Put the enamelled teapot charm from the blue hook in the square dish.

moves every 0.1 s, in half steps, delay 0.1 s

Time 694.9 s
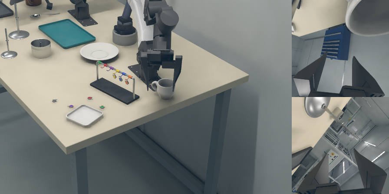C532 R369688729430520431545436437075 L521693574499556417600496495075

hold
L494492500506504497500
L487480502515510493500
L473466505525516488500
L459446508534526483482
L446444515541528481500
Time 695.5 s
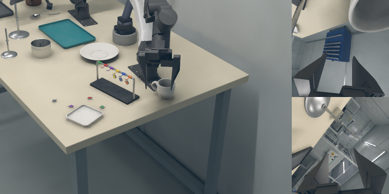C532 R369688729430520431545436437075 L518691574496560420599495491065

L437456531548528482484
L434470545553526482500
L433478555558524481485
L436482560559524479500
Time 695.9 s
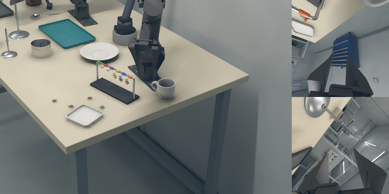C532 R369688729430520431545436437075 L509683573489571430596490475041

L437484565558524478500
L440488570556524476500
L442494577556524476500
L443500582555524478500
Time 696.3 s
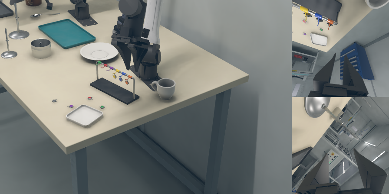C532 R369688729430520431545436437075 L497680578485586451590490457026

L445506589555526481500
L456518588555526481500
L473532585551526479500
L484538568542522482500
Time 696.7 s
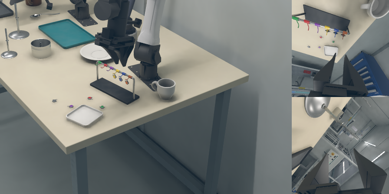C532 R369688729430520431545436437075 L487681588488596474581494442026

L489536548534518488500
L493530530
L496526518
L499522513
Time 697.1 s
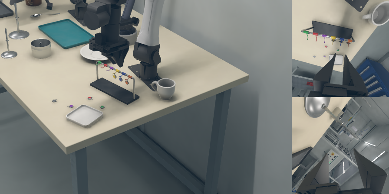C532 R369688729430520431545436437075 L485686595493599490575499434026

L499516510510506498500
hold
L499512507
hold
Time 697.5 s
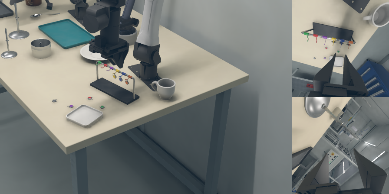C532 R369688729430520431545436437075 L485687595493600493575500434026

L504520507501502499500
L513534504496498499500
L517548505493496499500
L516552504490496502500
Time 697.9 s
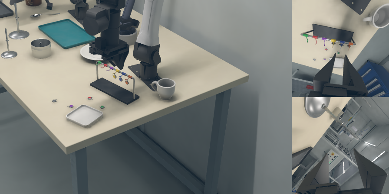C532 R369688729430520431545436437075 L486689596495600494575500433026

L510544498
L504536493
L501526490
L500518489
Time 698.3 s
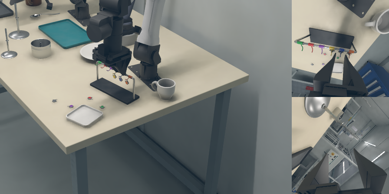C532 R369688729430520431545436437075 L487695598495600493575499434026

hold
hold
L503506494
L507514496497500497500
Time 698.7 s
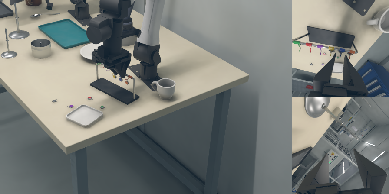C532 R369688729430520431545436437075 L487697597494599491575499434026

L510526496500500497500
L510532496501502496500
L510536496
L507532496
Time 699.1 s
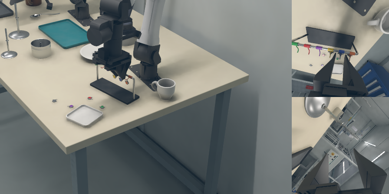C532 R369688729430520431545436437075 L487698597494599492575499434026

L507528496
hold
hold
hold
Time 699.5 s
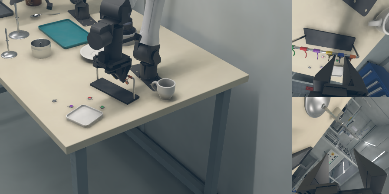C532 R369688729430520431545436437075 L488702597494600492575499434026

hold
L506510497500500497497
L506510497500500497496
L507510498501500496497
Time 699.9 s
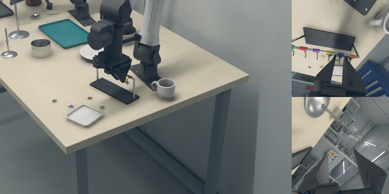C532 R369688729430520431545436437075 L488702597494599492575499433022

hold
L507510498501500496497
hold
L507510498500500497497
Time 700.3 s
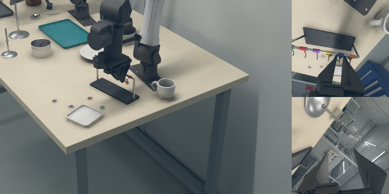C532 R369688729430520431545436437075 L487702597494599492575499433018

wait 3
L493502485494500500500
L480494472490500504500
L474492466489500506500
L471490464
L474488464
L477488469492500503500
L478486471
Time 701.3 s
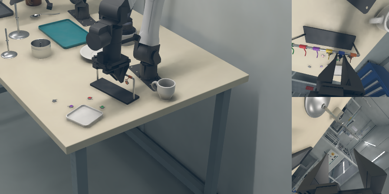C532 R369688729430520431545436437075 L486701596494599492574499433018

L480486472493500502500
L480484472
L480484472
L481482473493498502500
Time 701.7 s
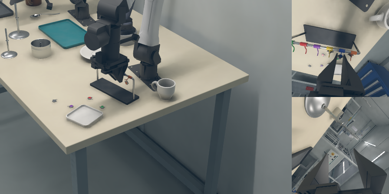C532 R369688729430520431545436437075 L485701595494600493574499433018

L484480476493498502500
L486480478
hold
hold
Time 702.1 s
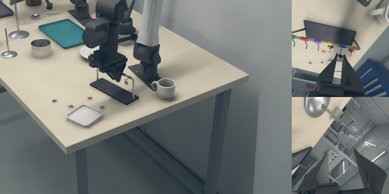C532 R369688729430520431545436437075 L484699593493599490574499433018

hold
L494480492500498497500
L491466486499498499500
L480452472489492506500
L470446459475486515500
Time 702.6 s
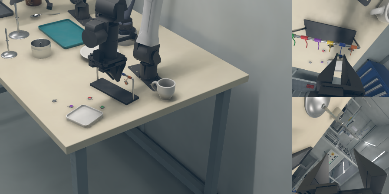C532 R369688729430520431545436437075 L484698593493599490574499433018

L467458459471478519500
L464470460465470522500
L455474448458464526500
L448482439454460528500
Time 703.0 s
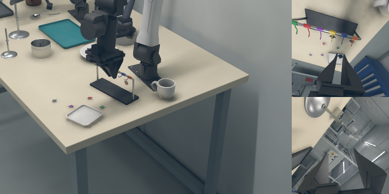C532 R369688729430520431545436437075 L480693589489598482578498438018

L445494433455458526500
L442506430455456523500
L441520426456454522500
L439534422455452520500
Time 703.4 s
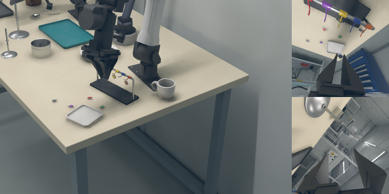C532 R369688729430520431545436437075 L474691582483591463587497450018

L439544422456448519500
L442554422458446518500
L449558429462448516500
L459554438465452516500
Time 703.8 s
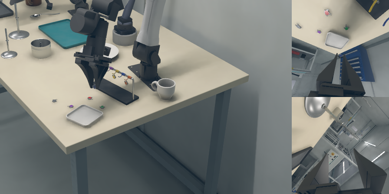C532 R369688729430520431545436437075 L466697575485583446594496467018

L472546451469458515500
L481536462475464512500
L487528471482470510500
L493522479
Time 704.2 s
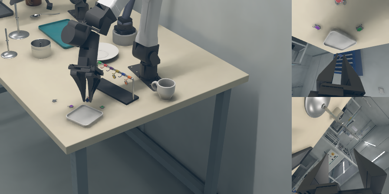C532 R369688729430520431545436437075 L462704569491575435599497484018

hold
hold
L501512496496492501500
hold
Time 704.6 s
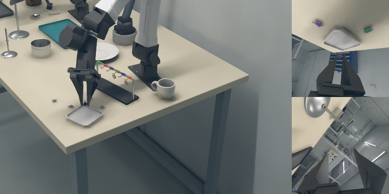C532 R369688729430520431545436437075 L461706567494572431600500491018

hold
L504530501
L504546501
L506558503500498497500
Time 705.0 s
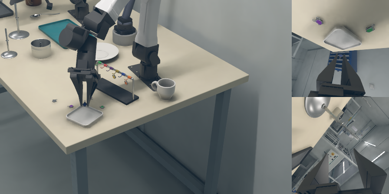C532 R369688729430520431545436437075 L460705566494571430600501493018

L504560504
L501550501
L497536497
L494524494
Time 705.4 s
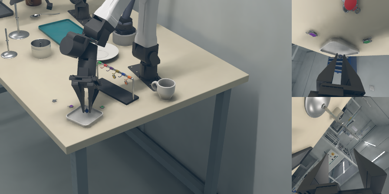C532 R369688729430520431545436437075 L462713567496573431600499493018

L496518496
hold
hold
hold
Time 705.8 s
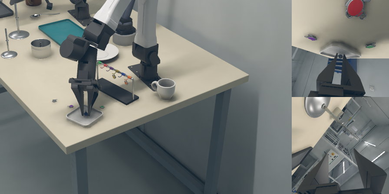C532 R369688729430520431545436437075 L461715566495572430600501493018

hold
L503514503500498497508
hold
hold
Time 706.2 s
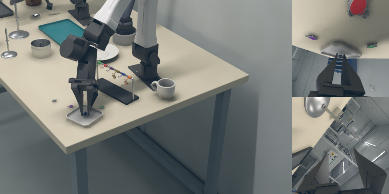C532 R369688729430520431545436437075 L461714566494571430600501493025

hold
L503506503499498499500
L500482500497498500500
L494452497494498503500
L494424497
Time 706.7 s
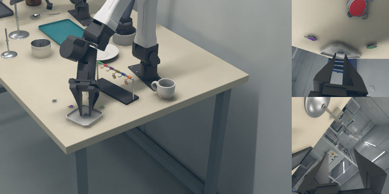C532 R369688729430520431545436437075 L461715566495571430600501493026

L494394497494498503525
L494370509
L500366528494496503540
L511384547500496500528
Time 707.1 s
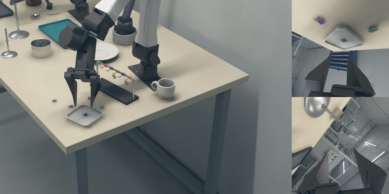C532 R369688729430520431545436437075 L459703565493569428600503493058

L518410553
L523442542
L523468528504494493500
hold
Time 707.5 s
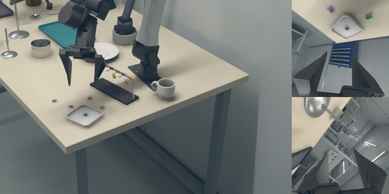C532 R369688729430520431545436437075 L459690571491569428600505492075

hold
hold
hold
hold
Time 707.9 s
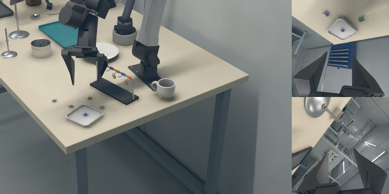C532 R369688729430520431545436437075 L461691572494571430600501493075

hold
hold
hold
hold
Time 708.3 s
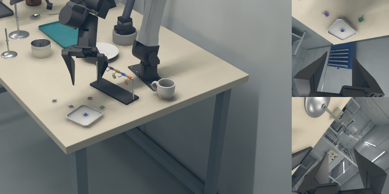C532 R369688729430520431545436437075 L461691573495571430600501494075

hold
hold
hold
hold
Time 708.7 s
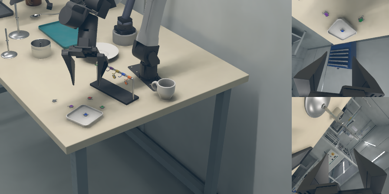C532 R369688729430520431545436437075 L461691573495571430600501494075

done
